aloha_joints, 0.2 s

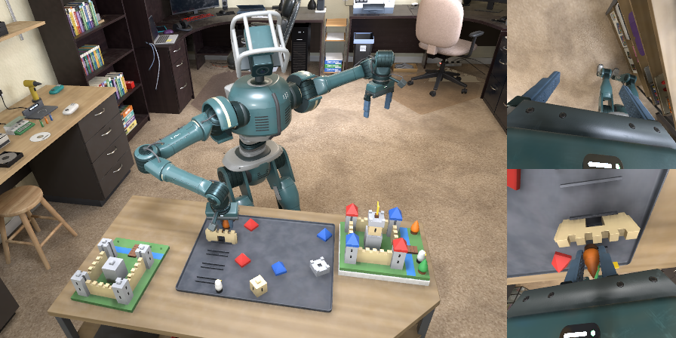R joints 58 82 -69 112 -81 89 66, 323 -365 56, -24 19 -95, -61 -79 0, 27. L joints 121 71 -88 110 -69 115 -135, 358 342 315, 0 0 -100, 0 -100 0, 110. Torso joints 412. Base. Camera 1262 -794 1006, -71 42 -57, 54 84 -5
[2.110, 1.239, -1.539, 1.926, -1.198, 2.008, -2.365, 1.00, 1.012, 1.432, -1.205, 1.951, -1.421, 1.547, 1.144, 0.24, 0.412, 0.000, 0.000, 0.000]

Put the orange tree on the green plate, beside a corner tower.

[2.111, 1.239, -1.539, 1.926, -1.197, 2.008, -2.364, 1.00, 1.046, 1.540, -1.157, 1.967, -1.346, 1.620, 1.088, 0.15, 0.412, 0.000, 0.000, 0.000]
